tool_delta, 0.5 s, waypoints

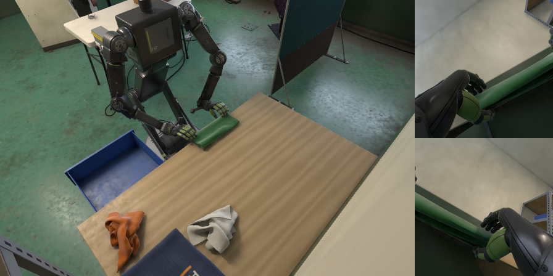R -121 1048 907, 76 26 -60, 18 -96 -20, 46, tips 15 16 124, 21 78 126, 4 77 125, -12 78 122, -28 77 109. L 35 1050 1057, 54 27 -79, -19 96 20, 49, tips 15 -15 124, 21 -81 126, 4 -77 126, -12 -77 122, -28 -81 109. Base. Camera 1849, -3 76 65, 100 5 0

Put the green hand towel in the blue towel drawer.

R500501497500500500483t500507500i500488500m500490500r500489500l500490500 L500497498500500500483t500493500i500511500m500512500r500511500l500508500 B500500500
